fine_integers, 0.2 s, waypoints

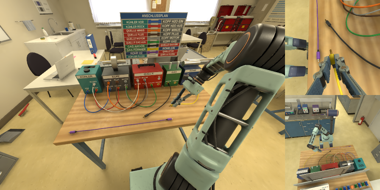R 405 -157 89, -6 57 -82, 99 11 0, 14. Base. Head -9 41. Camera 3 122 547, 74 -11 -66, -15 -99 0
40538,-15723,8866,-17583,-19690,-5531,1354,0,0,0,-1508,7200

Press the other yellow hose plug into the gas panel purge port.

42465,-17027,9366,-19241,-18409,-6045,0,-5,2,0,-1484,7201
